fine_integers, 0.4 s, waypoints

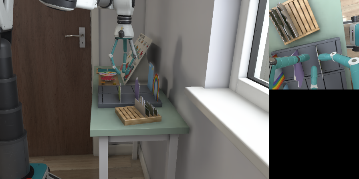R 545 -59 965, 0 1 -100, -79 62 1, 23, tips 0 -18 199, 15 9 199, -16 9 199. Camera 528 -1184 1234, 6 95 -30, 100 -5 3
54498,-5909,96481,-13734,28231,234,2323,0,-1803,19930,1539,890,19934,-1581,911,19915

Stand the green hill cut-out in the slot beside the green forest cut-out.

52977,-3154,93421,-22430,22031,24,2365,0,-1798,19933,1552,888,19929,-1667,1008,19933
